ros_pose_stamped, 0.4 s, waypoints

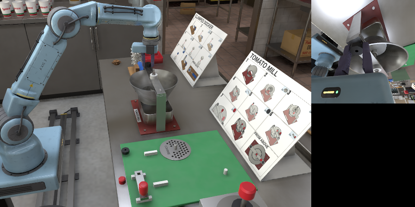R 602 170 190, 0 -1 -100, 95 -31 0, 25. Base. Camera 381 -883 660, 19 83 -53, 98 -22 0
pose: {position: {x: 0.6022, y: 0.1697, z: 0.1904}, orientation: {x: 0.808, y: 0.589, z: -0.002, w: 0.003}}
gripper: {position: 0.0252}
base: {forward: 0.0000, left: 0.0000, turn_left: 0.000}

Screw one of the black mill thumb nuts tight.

pose: {position: {x: 0.6017, y: 0.1680, z: 0.1924}, orientation: {x: 0.826, y: 0.563, z: -0.002, w: 0.003}}
gripper: {position: 0.0155}
